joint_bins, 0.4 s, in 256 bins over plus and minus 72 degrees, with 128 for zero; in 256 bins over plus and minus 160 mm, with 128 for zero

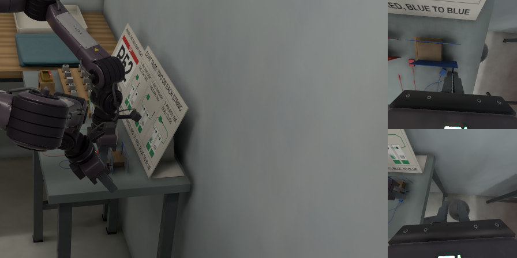R joints 98 47 -121 122 -45 -38 143, 493 -140 116, 57 10 -82, 17 -98 0, 22. L joints 88 14 -113 76 -66 4 153, 516 64 40, 0 0 -100, 1 -100 0, 3. Torso joints 717. Base. Camera 195 -1424 1050, 31 81 -50, 95 -29 12

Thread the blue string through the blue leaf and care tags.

128 128 128 128 128 128 128 50 128 125 128 121 128 130 124 11 128 128 128 128
